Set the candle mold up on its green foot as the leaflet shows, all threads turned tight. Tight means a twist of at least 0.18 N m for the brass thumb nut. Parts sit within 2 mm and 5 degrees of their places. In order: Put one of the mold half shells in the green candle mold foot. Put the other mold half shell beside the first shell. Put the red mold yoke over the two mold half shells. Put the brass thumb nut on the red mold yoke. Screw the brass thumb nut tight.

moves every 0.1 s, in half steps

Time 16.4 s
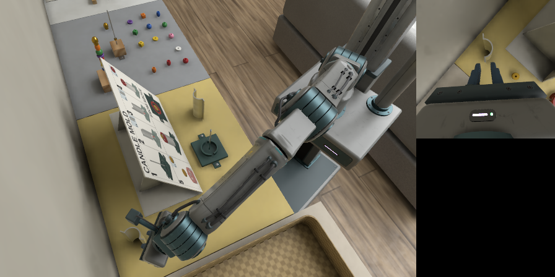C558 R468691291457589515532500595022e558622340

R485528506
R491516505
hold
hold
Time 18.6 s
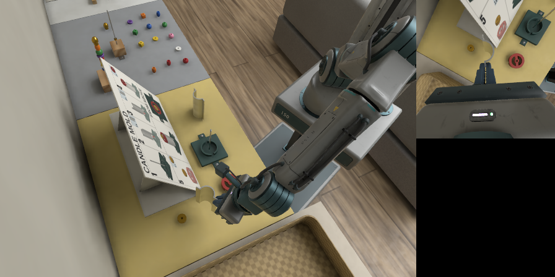C558 R516685317462589525555500584002e592586350

R584500567502522500500e557466530
R574500566502520498500e544468532
R560500564500520498500
R550500565500522500500
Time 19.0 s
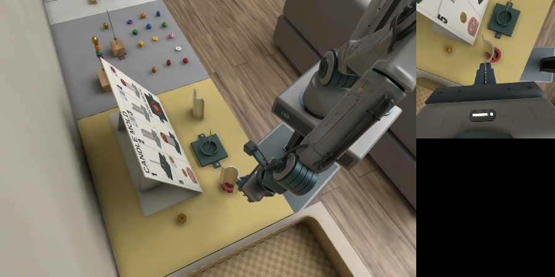C558 R531685331466589530567500574002e602578358

R538498565502522500500
R528498564502520500500
R514500562500520500500
R502500561500520500500
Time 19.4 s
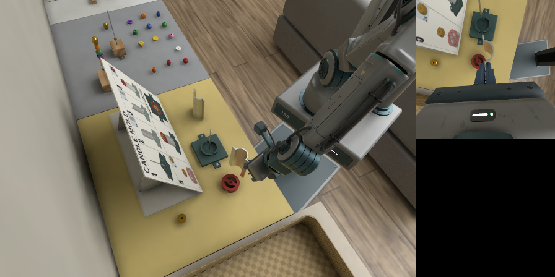C558 R537685345471589535578501563002e604574364

R490500561502520498500
R480500560502520498500
R468500560500520500500
R454502559500520502500e476506497
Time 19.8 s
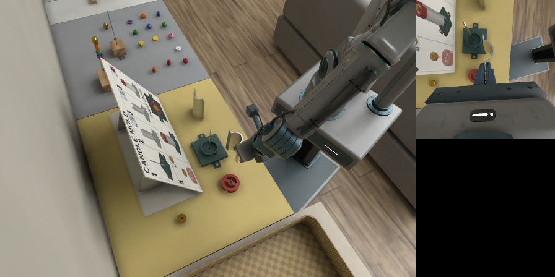C558 R531685358477589539586500550002e601573367

R439506551500520500500e466516481
R428508541502518500500
R440508528502512500500
R465504518500506500500
